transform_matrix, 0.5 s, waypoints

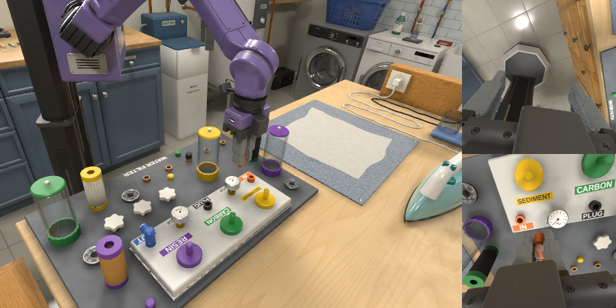R 423 -586 127, -1 -1 -100, -84 -55 1, 17. L 417 -74 247, 0 0 -100, 0 -100 0, 94. Base. Camera 244 -1115 509, 23 79 -56, 97 -22 8
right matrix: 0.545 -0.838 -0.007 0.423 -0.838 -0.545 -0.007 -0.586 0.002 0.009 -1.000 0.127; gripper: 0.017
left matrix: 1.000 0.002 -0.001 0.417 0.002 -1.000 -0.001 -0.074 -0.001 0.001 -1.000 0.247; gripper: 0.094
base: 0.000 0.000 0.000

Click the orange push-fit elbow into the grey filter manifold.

right matrix: 0.545 -0.839 0.000 0.458 -0.839 -0.545 -0.004 -0.576 0.003 0.003 -1.000 0.097; gripper: 0.000
left matrix: 1.000 0.001 -0.001 0.417 0.001 -1.000 -0.001 -0.075 -0.001 0.001 -1.000 0.247
